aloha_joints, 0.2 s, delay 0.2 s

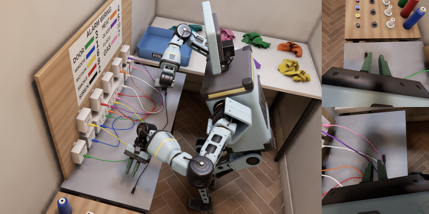R joints 143 9 -118 110 -84 100 -12, 445 -133 896, 17 -62 -77, -96 -26 0, 13. L joints 138 80 -112 120 53 -101 113, 447 533 907, 17 62 -76, 96 -27 0, 20. Torso joints 354. Base. Camera 248 1186 1975, 11 -72 -69, -97 -22 9
[2.408, 1.398, -1.960, 2.101, 0.925, -1.755, 1.967, 0.18, 2.496, 0.156, -2.055, 1.912, -1.470, 1.746, -0.216, 0.12, 0.354, 0.000, 0.000, 0.000]

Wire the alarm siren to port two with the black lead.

[2.299, 1.389, -1.986, 2.008, 0.927, -1.756, 2.171, 0.18, 2.428, 0.228, -2.117, 1.928, -1.428, 1.732, -0.029, 0.06, 0.354, 0.000, 0.000, 0.000]
